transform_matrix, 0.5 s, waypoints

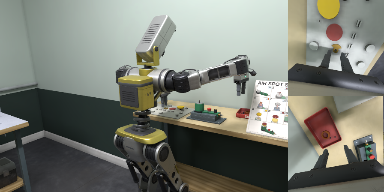R 544 -328 153, 0 0 -100, -100 8 0, 50. L 417 194 33, 1 0 -100, -100 -7 -1, 30. Base. Camera -975 -908 536, 71 67 -23, 67 -74 -6
right matrix: -0.076 -0.997 0.000 0.544 -0.997 0.076 0.002 -0.328 -0.002 0.000 -1.000 0.153; gripper: 0.050
left matrix: 0.073 -0.997 0.006 0.417 -0.997 -0.073 -0.003 0.194 0.003 -0.006 -1.000 0.033; gripper: 0.030
base: 0.000 0.000 0.000

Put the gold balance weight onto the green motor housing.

right matrix: -0.080 -0.997 -0.004 0.544 -0.997 0.080 0.001 -0.327 -0.001 0.004 -1.000 0.153
left matrix: 0.043 -0.999 0.005 0.421 -0.999 -0.043 -0.003 0.194 0.003 -0.005 -1.000 0.014
base: -0.001 0.000 0.000
